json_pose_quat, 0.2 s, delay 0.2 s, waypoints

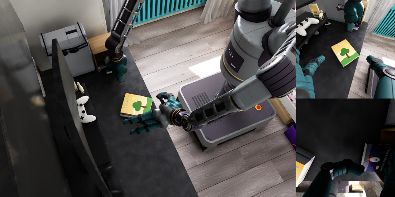R 794 -229 21, 1 1 -100, -1 -100 -1, 100, tips 0 34 167, 37 167 203, 0 162 207, -37 161 209. L 720 91 184, 27 -68 -68, -93 -37 0, 165, tips 0 98 232, 37 -164 206, 0 -95 235, -37 -164 206. Camera 1003 684 1602, -18 -41 -90, -92 39 2
{"right": {"position": [0.794, -0.229, 0.021], "rotation": [0.006, -1.000, 0.006, -0.004], "gripper": 0.100, "thumb": [0.000, 0.034, 0.167], "index": [0.037, 0.167, 0.203], "middle": [0.000, 0.162, 0.207], "ring": [-0.037, 0.161, 0.209]}, "left": {"position": [0.720, 0.091, 0.184], "rotation": [0.224, 0.758, -0.515, 0.330], "gripper": 0.165, "thumb": [0.000, 0.098, 0.232], "index": [0.037, -0.164, 0.206], "middle": [0.000, -0.095, 0.235], "ring": [-0.037, -0.164, 0.206]}}

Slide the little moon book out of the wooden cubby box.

{"right": {"position": [0.787, -0.181, 0.041], "rotation": [0.099, -0.995, -0.012, -0.001], "gripper": 0.099, "index": [0.037, 0.164, 0.206], "middle": [0.000, 0.162, 0.208], "ring": [-0.037, 0.163, 0.207]}, "left": {"position": [0.720, 0.090, 0.184], "rotation": [0.222, 0.761, -0.512, 0.330], "thumb": [0.000, 0.099, 0.232], "index": [0.037, -0.162, 0.208], "middle": [0.000, -0.096, 0.234], "ring": [-0.037, -0.164, 0.207]}}
